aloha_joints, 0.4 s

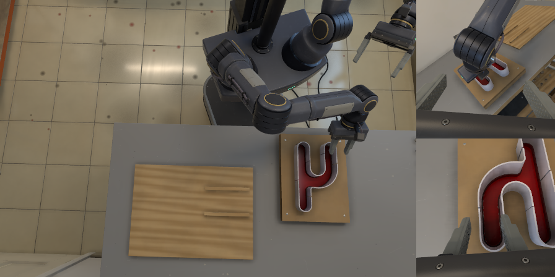R joints -18 59 48 90 92 -86 111, 490 79 125, 55 -19 -81, -33 -94 -1, 42. L joints 6 -41 -15 131 38 63 67, 283 199 316, 62 -67 -41, -78 -47 -42, 110. Torso joints 524. Base. Camera 503 -416 1181, -18 6 -98, 31 95 0
[0.108, -0.710, -0.258, 2.280, 0.660, 1.098, 1.176, 1.00, -0.321, 1.031, 0.842, 1.577, 1.602, -1.497, 1.929, 0.38, 0.524, 0.000, 0.000, 0.000]

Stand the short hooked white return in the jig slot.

[0.108, -0.709, -0.257, 2.279, 0.659, 1.099, 1.178, 1.00, -0.254, 0.818, 0.972, 1.819, 1.746, -1.564, 2.005, 0.93, 0.523, 0.000, 0.000, 0.000]
